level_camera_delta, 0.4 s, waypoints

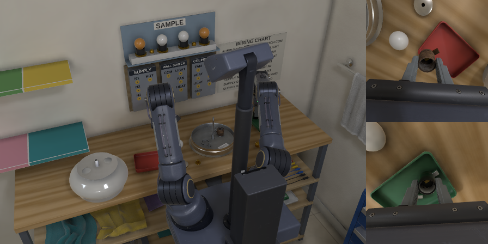R 378 1140 1662, 0 100 0, 15 0 99, 33. L -118 1054 1347, 0 100 0, -71 0 -71, 33. Base. Camera 2042, -2 58 81, 100 3 0

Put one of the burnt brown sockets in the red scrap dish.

R500500500500500500494 L406535460500546501494 B500500500
